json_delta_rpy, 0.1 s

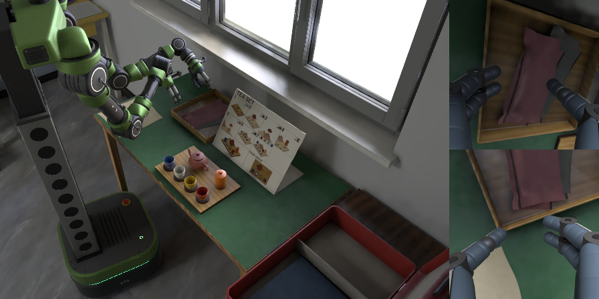R 508 138 130, 25 -17 -95, 1 -98 18, 45, tips 0 -31 145, 12 32 146, -12 32 147. L 682 170 132, 26 -23 -94, 30 -91 30, 56, tips 0 37 146, 12 -36 147, -12 -36 147. Base. Camera -20 -1434 1338, 33 64 -69, 89 -46 0

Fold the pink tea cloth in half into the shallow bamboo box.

{"right": {"position": {"x": 6.5, "y": -8.5, "z": -3.6}, "rotation": {"roll": 2.3, "pitch": -0.1, "yaw": 1.5}, "grip": 0.30, "thumb": {"thumb_x": 0.0, "thumb_y": 1.9, "thumb_z": 0.2}, "index": {"index_x": 0.0, "index_y": -2.2, "index_z": 0.1}, "middle": {"middle_x": 0.0, "middle_y": -2.2, "middle_z": 0.1}}, "left": {"position": {"x": 4.7, "y": -6.6, "z": -3.5}, "rotation": {"roll": 3.3, "pitch": -0.2, "yaw": 0.0}, "grip": 0.50, "thumb": {"thumb_x": 0.0, "thumb_y": 2.0, "thumb_z": 0.0}, "index": {"index_x": 0.0, "index_y": -1.7, "index_z": 0.0}, "middle": {"middle_x": 0.0, "middle_y": -2.2, "middle_z": 0.0}}}
